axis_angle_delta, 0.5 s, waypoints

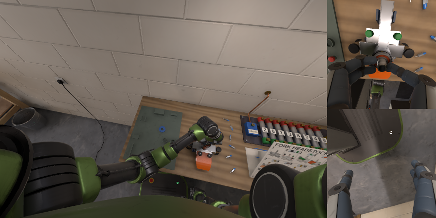R 32 -207 538, 8 -3 -100, 95 -29 9, 126, tips 0 -75 146, 12 74 147, -12 74 147. L 358 -252 956, 0 0 -100, -12 -99 0, 19, tips 0 19 130, 12 -17 131, -12 -18 131. Base. Camera 101 4 1726, 53 5 -84, 8 -100 0

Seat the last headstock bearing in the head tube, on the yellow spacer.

right position: -0.1 0.0 0.0; rotation: 0.80 -0.57 -0.15 0.1; thumb: 0.0 0.0 0.0
left position: -0.1 0.1 -2.7; gripper: 1.9; thumb: 0.0 0.0 0.0; index: 0.0 0.1 0.0; middle: 0.0 0.0 0.0
base: 0.0 0.0 0.0
